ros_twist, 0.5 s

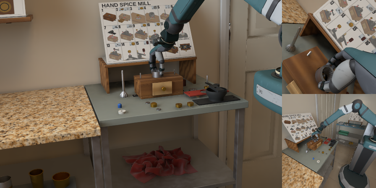R 244 -673 941, 0 -1 -100, 24 -97 1, 44, tips 14 17 124, 21 76 125, 4 77 125. Base. Camera 668 751 1273, -23 -93 -28, -97 25 -5

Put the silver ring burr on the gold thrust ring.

twist: {linear: {x: -0.001, y: 0.001, z: -0.014}, angular: {x: 0.00, y: 0.00, z: 0.00}}
gripper: {position: 0.029}
thumb: {thumb_x: 0.000, thumb_y: 0.000, thumb_z: 0.000}
index: {index_x: 0.000, index_y: 0.000, index_z: 0.000}
middle: {middle_x: 0.000, middle_y: 0.000, middle_z: 0.000}
cmd_vel: {linear: {x: 0.000, y: 0.000}, angular: {z: 0.000}}
